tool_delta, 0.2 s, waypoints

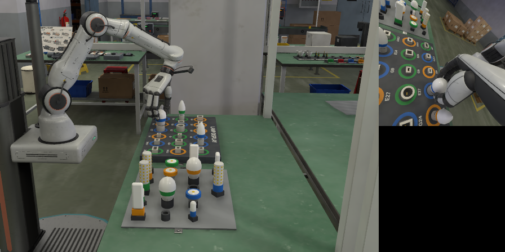R -130 558 1810, 0 100 0, -57 0 -82, 48, tips 21 30 176, 34 100 178, 9 100 178, -15 60 80, -31 59 73. Base. Camera 662, 0 32 95, 100 -1 0

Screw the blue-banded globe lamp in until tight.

R499500500500499497502t499499500i500501500m500501500r500500499l501500500 B500500500
